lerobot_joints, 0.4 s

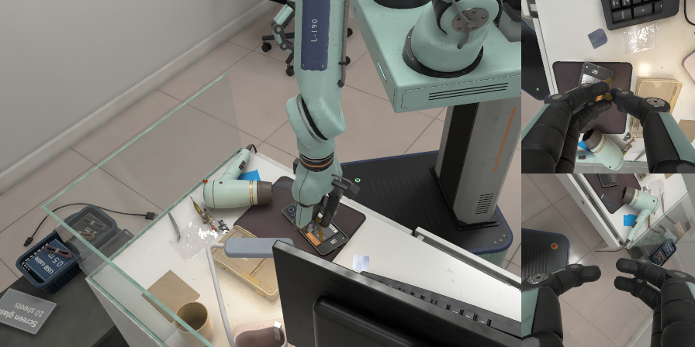R joints -72 31 -30 140 16 2 21, 378 79 225, 30 29 -91, 94 3 33, 20, tips 0 -22 158, 15 20 160, -15 20 160. L joints -5 37 -57 120 31 34 146, 405 505 102, 3 -4 -100, 63 77 -2, 0, tips 0 12 177, 15 -7 173, -15 -4 174. Torso joints 535. Camera 476 1134 886, 3 -71 -71, -99 7 -11
{"right_j1.pos": -71.9, "right_j2.pos": 30.7, "right_j3.pos": -30.2, "right_j4.pos": 140.2, "right_j5.pos": 16.5, "right_j6.pos": 2.2, "right_j7.pos": 21.2, "right_grip.pos": 13, "right_thumb_x.pos": 0.0, "right_thumb_y.pos": -22.2, "right_thumb_z.pos": 158.3, "right_index_x.pos": 15.2, "right_index_y.pos": 20.5, "right_index_z.pos": 160.1, "right_middle_x.pos": -15.2, "right_middle_y.pos": 20.3, "right_middle_z.pos": 160.0, "left_j1.pos": -4.7, "left_j2.pos": 36.8, "left_j3.pos": -57.0, "left_j4.pos": 120.0, "left_j5.pos": 31.0, "left_j6.pos": 34.1, "left_j7.pos": 145.6, "left_grip.pos": 0, "left_thumb_x.pos": 0.0, "left_thumb_y.pos": 11.8, "left_thumb_z.pos": 177.0, "left_index_x.pos": 15.2, "left_index_y.pos": -7.3, "left_index_z.pos": 172.7, "left_middle_x.pos": -15.2, "left_middle_y.pos": -4.4, "left_middle_z.pos": 173.7, "t1.pos": 535.3}

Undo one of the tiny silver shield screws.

{"right_j1.pos": -71.9, "right_j2.pos": 30.6, "right_j3.pos": -30.1, "right_j4.pos": 140.2, "right_j5.pos": 16.5, "right_j6.pos": 2.2, "right_j7.pos": 21.2, "right_grip.pos": 13, "right_thumb_x.pos": 0.0, "right_thumb_y.pos": -22.1, "right_thumb_z.pos": 158.3, "right_index_x.pos": 15.2, "right_index_y.pos": 20.6, "right_index_z.pos": 159.4, "right_middle_x.pos": -15.2, "right_middle_y.pos": 20.1, "right_middle_z.pos": 160.0, "left_j1.pos": -6.7, "left_j2.pos": 35.9, "left_j3.pos": -59.0, "left_j4.pos": 120.0, "left_j5.pos": 29.3, "left_j6.pos": 35.7, "left_j7.pos": 146.4, "left_grip.pos": 0, "left_thumb_x.pos": 0.0, "left_thumb_y.pos": -1.9, "left_thumb_z.pos": 171.1, "left_index_x.pos": 15.2, "left_index_y.pos": 9.1, "left_index_z.pos": 164.2, "left_middle_x.pos": -15.2, "left_middle_y.pos": -4.2, "left_middle_z.pos": 174.5, "t1.pos": 535.3}
